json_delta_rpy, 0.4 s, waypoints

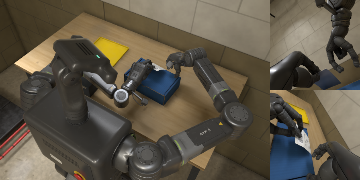R 561 -49 997, 4 6 -100, 58 81 7, 45, tips 15 17 124, 23 77 125, 6 77 125, -10 40 66, -21 39 59. L 506 41 1018, 91 -5 -41, -42 -7 -91, 0, tips 15 -42 125, 24 -51 126, 6 -54 125, -10 -43 56, -22 -42 51. Base. Camera -248 -361 1870, 54 35 -77, 55 -84 0

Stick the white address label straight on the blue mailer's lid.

{"right": {"position": {"x": 0.0, "y": -0.1, "z": 0.0}, "rotation": {"roll": -0.1, "pitch": -0.1, "yaw": 0.0}, "grip": 0.46, "thumb": {"thumb_x": 0.0, "thumb_y": 0.5, "thumb_z": 0.8}, "index": {"index_x": 0.0, "index_y": 0.0, "index_z": -0.1}, "middle": {"middle_x": 0.0, "middle_y": 0.2, "middle_z": 0.1}, "ring": {"ring_x": -0.1, "ring_y": 0.0, "ring_z": -0.2}, "little": {"little_x": -0.6, "little_y": -0.1, "little_z": 0.0}}, "left": {"position": {"x": -9.1, "y": 1.8, "z": -27.6}, "rotation": {"roll": 0.0, "pitch": 0.0, "yaw": 0.6}, "thumb": {"thumb_x": 2.7, "thumb_y": -12.2, "thumb_z": -4.2}, "index": {"index_x": -2.4, "index_y": 8.0, "index_z": -3.6}, "middle": {"middle_x": -0.6, "middle_y": 6.0, "middle_z": -3.0}, "ring": {"ring_x": -0.3, "ring_y": 0.5, "ring_z": -0.2}, "little": {"little_x": 0.5, "little_y": 0.4, "little_z": 0.2}}, "base": {"forward": -0.1, "left": 0.0, "turn_left": 0.0}}
